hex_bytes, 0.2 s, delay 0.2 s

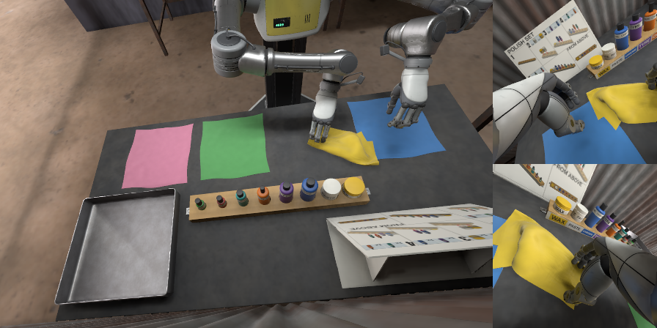R 191 731 533, -1 100 -3, -37 -3 -93, 59, tips 12 13 134, 25 89 135, 6 89 135, -12 89 131. L 382 637 501, -9 100 -1, 1 1 100, 35, tips 14 -26 134, 25 -76 135, 7 -76 136, -11 -77 131. Base. Camera 759, -11 86 49, 99 12 0

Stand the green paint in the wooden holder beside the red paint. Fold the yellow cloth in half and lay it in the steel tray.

8097F88258008008006CD800800800800800800800800800800800800800800800800800800AA8800800800800800800800800800800800800800800800
